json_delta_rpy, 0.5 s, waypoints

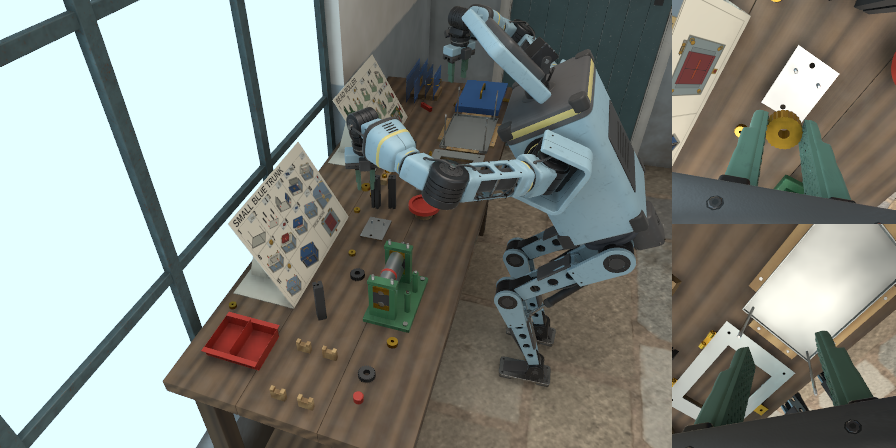R 432 -298 255, 0 0 -100, -57 -82 0, 50. L 562 341 175, 0 0 -100, -94 -35 0, 26. Base. Camera 90 1572 1083, 33 -71 -62, -92 -37 -7

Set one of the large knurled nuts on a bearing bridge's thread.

{"right": {"position": {"x": -0.6, "y": -0.1, "z": 0.0}}, "left": {"position": {"x": -43.2, "y": 133.5, "z": 20.0}, "rotation": {"roll": 0.5, "pitch": 0.3, "yaw": 32.4}, "grip": 0.14}, "base": {"forward": 0.1, "left": 0.2, "turn_left": 0.0}}
